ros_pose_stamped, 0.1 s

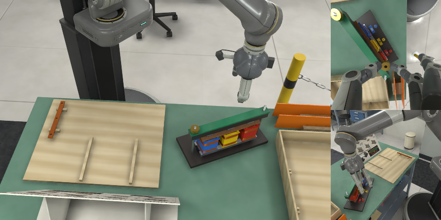R 719 9 1008, -1 0 -100, -52 86 0, 19, tips 0 -23 174, 30 94 176, 0 20 177, -30 95 176. Base. Camera 1080 -723 1795, -46 48 -75, 72 70 1
pose: {position: {x: 0.7190, y: 0.0091, z: 1.0085}, orientation: {x: 0.268, y: -0.964, z: 0.000, w: 0.003}}
gripper: {position: 0.0192}
thumb: {thumb_x: 0.0000, thumb_y: -0.0229, thumb_z: 0.1745}
index: {index_x: 0.0303, index_y: 0.0942, index_z: 0.1765}
middle: {middle_x: 0.0000, middle_y: 0.0197, middle_z: 0.1769}
ring: {ring_x: -0.0303, ring_y: 0.0955, ring_z: 0.1764}
base: {forward: 0.0000, left: 0.0000, turn_left: 0.000}

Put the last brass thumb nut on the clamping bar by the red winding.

pose: {position: {x: 0.7603, y: 0.0341, z: 1.0143}, orientation: {x: 0.342, y: -0.940, z: 0.002, w: 0.000}}
gripper: {position: 0.0043}
thumb: {thumb_x: 0.0000, thumb_y: -0.0006, thumb_z: 0.1650}
index: {index_x: 0.0303, index_y: 0.0941, index_z: 0.1766}
middle: {middle_x: 0.0000, middle_y: -0.0143, middle_z: 0.1600}
ring: {ring_x: -0.0303, ring_y: 0.0954, ring_z: 0.1764}
